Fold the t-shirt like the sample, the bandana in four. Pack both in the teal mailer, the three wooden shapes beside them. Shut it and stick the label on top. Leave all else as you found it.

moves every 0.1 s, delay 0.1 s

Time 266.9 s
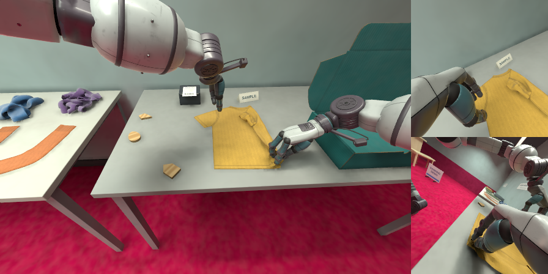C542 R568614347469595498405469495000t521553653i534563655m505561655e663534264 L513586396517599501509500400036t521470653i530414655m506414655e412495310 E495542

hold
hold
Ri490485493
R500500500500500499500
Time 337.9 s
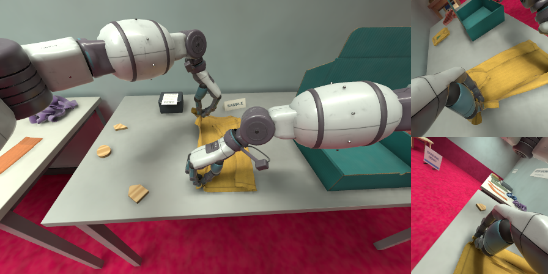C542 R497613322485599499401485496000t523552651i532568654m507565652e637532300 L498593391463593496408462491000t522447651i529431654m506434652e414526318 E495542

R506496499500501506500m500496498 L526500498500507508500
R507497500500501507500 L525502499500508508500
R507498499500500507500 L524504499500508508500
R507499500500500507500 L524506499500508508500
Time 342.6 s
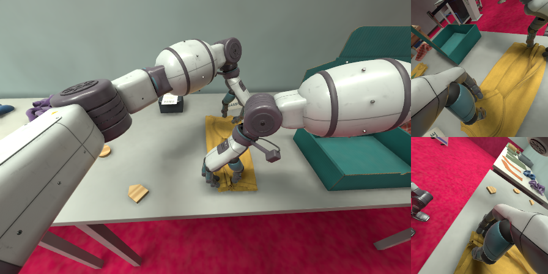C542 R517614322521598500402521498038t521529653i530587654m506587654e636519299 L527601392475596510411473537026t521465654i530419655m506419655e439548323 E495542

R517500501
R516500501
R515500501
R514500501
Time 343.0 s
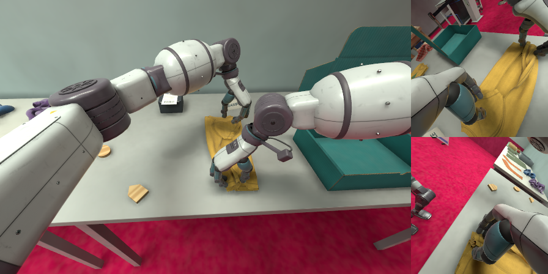C542 R524614322521598500402521498038t521529653i530587654m506587654e642521294 L527601392475596510411473537026t521465654i530419655m506419655e439548323 E495542

R514499501e510499489
R514496501
R513492501
R512485500 L500499500
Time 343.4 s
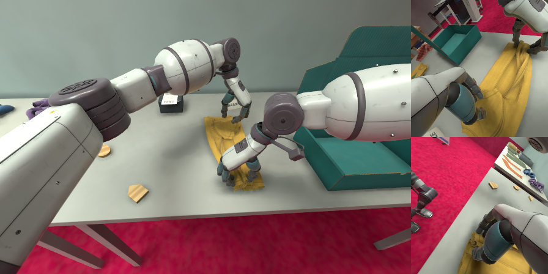C542 R529613323521598500402521498038t521529653i530587654m506587654e645521290 L527601392475596510411473537026t521465654i530419655m506419655e439547323 E495542

R512478500
R512471501e510491485
R511470501e509491486
R506479501e505494492
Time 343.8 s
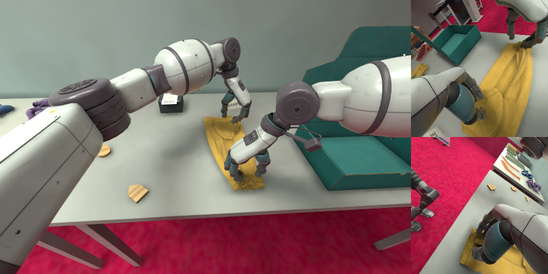C542 R535603323521598501402521498038t521529653i530587654m506587654e650518282 L527601392475596510411473537026t521465654i530419655m506419655e439547323 E495542

R502492500e501498498
R500500501499500500500e499499501
hold
hold
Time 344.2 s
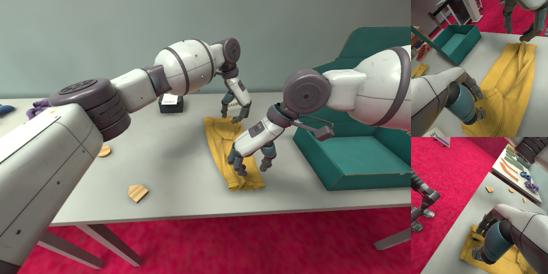C542 R536599323521598500402521498038t521529653i530587654m506587654e651518282 L527601392475596510411473537026t521465654i530419655m506419655e440548323 E495542

hold
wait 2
R500500500 L501500499
hold
hold
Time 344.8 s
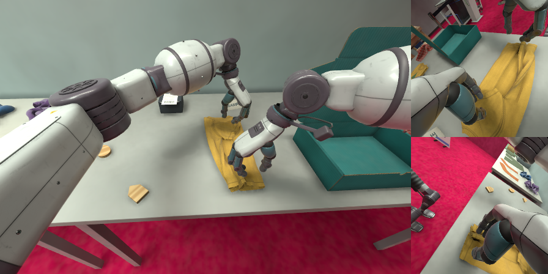C542 R536600323521598500402521498038t521529653i530587654m506587654e651518282 L527601392475596510411473537026t521465654i530419655m506419655e440548323 E495542

hold
R502500500500501501500t500501500i500499500 L496499495500499499500t500501500i500499500
R503500501500502502500t500502500m500499500 L492497489500498497500
R505500501501503504500t500504499i499500500m499500500 L488495483499496496500t500502500i500498500m500498500
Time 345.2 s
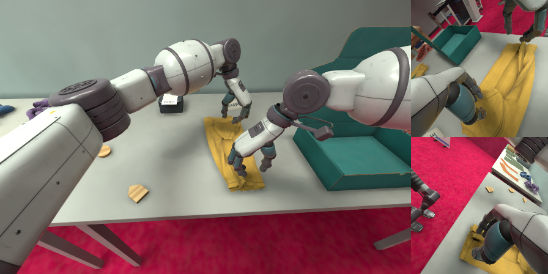C542 R536600323520598500402520499037t521529653i530587654m506587654e652519280 L526601390475596510411473536026t521465653i530419655m506419655e435548323 E495542

R506499501501504505500t500507499i500498500m500499500 L486494479499495495500t500501500i500499500m500499500
R508500501501505506500t500502500m500498500 L485494476498494495500t500502500i500498500m500498500
R507500501501505506500t500502500m500499500 L486494475498494494500i500499500
R507501501501505506500t501509498i500494499m500496499 L487495476498494494500t501502500i500498500m500498500
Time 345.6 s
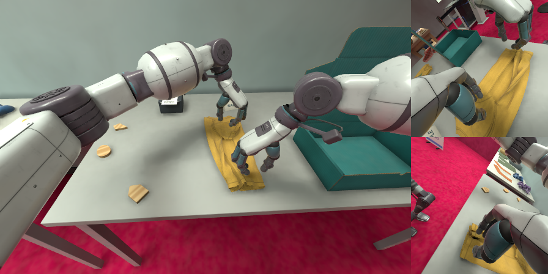C542 R538599324513599500401513505031t521534653i530585654m506585654e657522274 L521598382481598508407480530029t521467653i530417655m506417655e420552320 E495542

R506501502500504506500t500501500i500498500m500498500 L487496475498494494500i500499500m500499500e464507489
R506501501500504506500i499500500m500499500 L488496474498494494500t500502500i500498500m500498500
R506500501501505506500t500503500i500498500m500499500 L489497474497493494500t500501500i500499500m500499500
R506500501501505506500t500498501i500500501 L491497473497493494500t500502500i500498500m500497500
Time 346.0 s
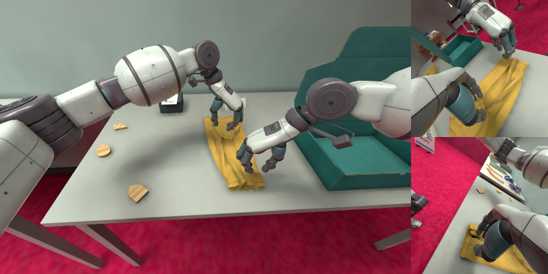C542 R540599324505600500401505511026t522537653i530582654m506583654e660525268 L517596372488599505404487523032t521468653i530416655m506416655e409554316 E495542

R506501502501505506500t500501500i500497500m500496500 L492498473498494494500t500501500i500499500m500499500
R505501502501505507500i500497501 L494499473498494494500t500503500i500498500m500498500e472508485
R504501501501506507500t500502500i500495500m500496501 L496500472498494494500t500501500i500499500
R503501501501506506500i500499500m500501500 L498500472498494494500t500503500i500498500m500498500
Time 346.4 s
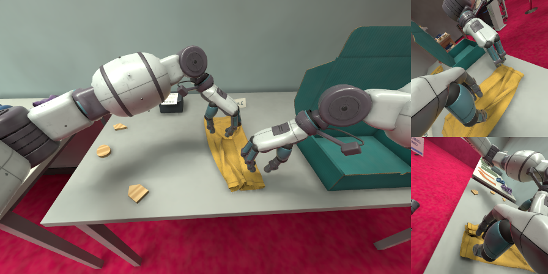C542 R542600325495600502402494519022t522537653i530580655m506580654e665530259 L513596359497600502401496512037t521471653i530413655m506413655e394559308 E495542

R503502500501505506500t500508498i500495498m500498499 L500501472498494493500t500501500i500499500m500499500
R502502500501504506500t500499500i500498500m500498500 L501501472499495493500t500502500i500498500m500498500
R501502500501505505500t500499500i500499500m500500501 L502502472500496493500t500501500i500499500m500499500
R500501500501505504500t500505499i500496499m500499500 L502502472500496493500i500499500m500499500e481508485
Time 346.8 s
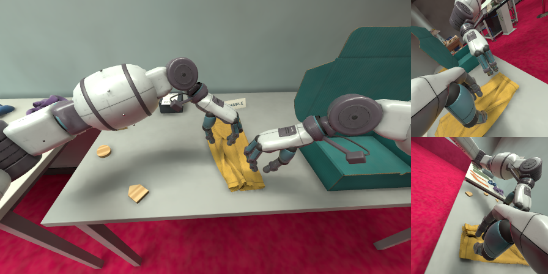C542 R543600325487599504404486526015t522541652i530576654m506578654e667533254 L514596348506600501400506504040t521472653i530412655m506411655e385564302 E495542

R500501500502505504500t500498501i500500501m500499500 L502503471499496494500t500501500
R501502500502505504500t500499500i500500501 L502503471499496494500i500499500m500499500
R501504500502505503500t500503499i500497499m500497499 L502504472500497494500
R501505501501505504500t500499500i500500499m500501500 L502505472500497493500t500501500i500499500
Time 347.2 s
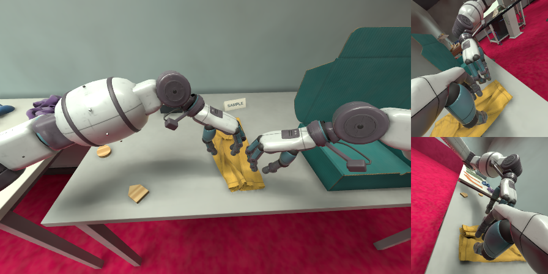C542 R543601326482598507407481532015t522540653i530575655m506577654e668534250 L515597337513599501401513499042t521473653i530411655m506411655e380567298 E495542

R500505501502505504500t500499501i500501500m500499500 L502506472500496493500
R501506500502507505500t500497501i500502501m500501501 L503508473500495492500t500502500i500499500m500499500e483514481
R501508499503508506500t500503499i500497499m500498499 L503510475500494491500e483515479
R502512499503509506500t500501500i500499500m500499500 L504516482500495492500i500499500
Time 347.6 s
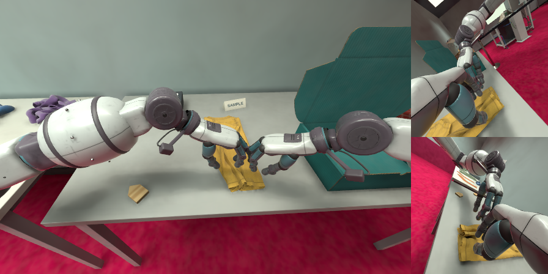C542 R543603326477597511411475539016t522540653i530575654m506577654e669536246 L517599326523597503403523493043t521474653i530410655m505410655e373572290 E495542

R501514500503508506500t500504499i500498499m500498499 L504522491500497494500
R500516500502505504500t501507498i500497499m500498499 L505527497
R500518500t500498501i500502501m500500501 L505527500
R501515500 L504522501
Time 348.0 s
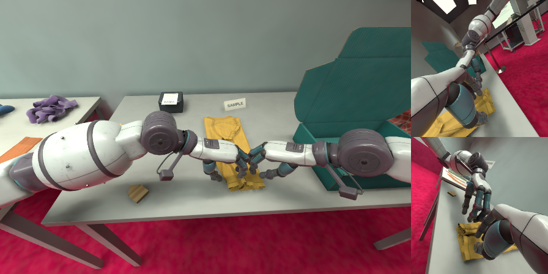C542 R543609326471594517418466547007t522546651i530571653m506575653e671539242 L519608321531595504406531488045t521475653i530409655m505409655e371582284 E495542

R500511500t499495502m500501501 L503515501
R500505500 L502507500
R500502500
hold
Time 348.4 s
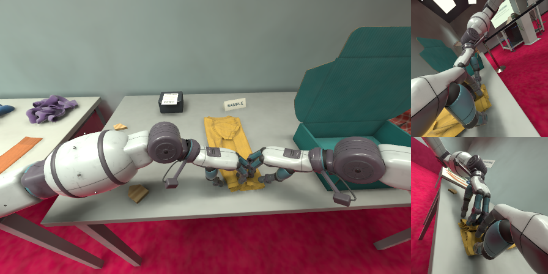C542 R543613326471594517418466547014t521540653i530575655m506575654e670539243 L520614321531595504406531489045t521475653i530409655m505409655e372584283 E495542

hold
R500501500
R500502500
R500502500
R500502500
